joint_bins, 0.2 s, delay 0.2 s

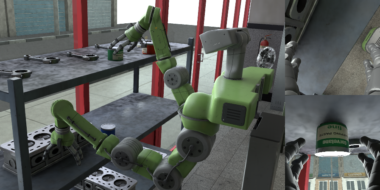R joints 2 70 66 24 119 149 30, 657 -220 1614, 72 -4 -69, 6 100 0, 103, tips 19 -59 147, 18 60 147, -18 60 147, -18 -59 147. L joints 7 28 63 29 137 141 148, 658 219 1197, 19 -17 -97, -90 -43 -11, 126, tips 18 74 147, 18 -74 147, -18 -74 147, -18 74 147. Torso joints 843. Camera -185 1065 1861, 46 -83 -31, -87 -49 3

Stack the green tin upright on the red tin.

128 126 121 134 133 122 133 191 128 130 128 128 126 128 128 126 128 128 129 128 128 128 128 128 128 128 128 255 128 128 128 128 128 128 128 128 128 128 128 128 128
